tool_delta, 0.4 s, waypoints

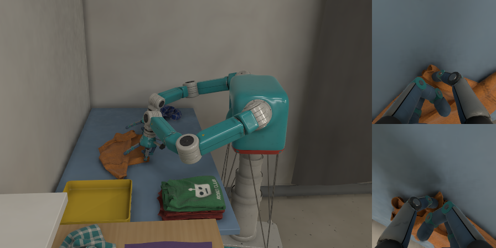R -208 772 1674, -35 94 -5, 14 0 -99, 2, tips 0 0 119, -17 0 79, 0 15 124, -98 0 106. L -166 772 1405, -17 99 -2, 13 0 -99, 2, tips 0 4 121, -17 0 79, 0 -11 123, -98 0 106. Base. Camera 786, 2 38 92, 100 -4 0

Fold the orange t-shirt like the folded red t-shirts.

R500497498501501500498t500500499i500500501m500486495r500500500 L500502497499500500498t500495497i500500500m500510495r500500500 B500500500
